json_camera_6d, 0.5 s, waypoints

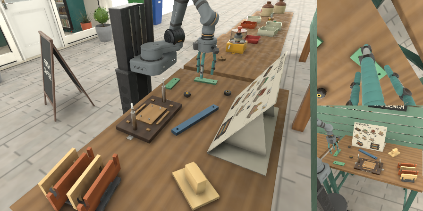R 263 -189 1153, 3 83 56, 45 -51 73, 79. Base. Camera 546, -4 -83 -56
{"arm": {"position": [0.263, -0.189, 1.153], "rotation": [-0.894, -0.224, 0.388, 0.447, -0.513, 0.733], "gripper": 0.079}, "base": [0.000, 0.000, 0.000]}

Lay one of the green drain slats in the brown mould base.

{"arm": {"position": [0.277, -0.181, 1.142], "rotation": [-0.891, -0.221, 0.396, 0.451, -0.513, 0.730], "gripper": 0.079}, "base": [0.000, 0.000, 0.000]}
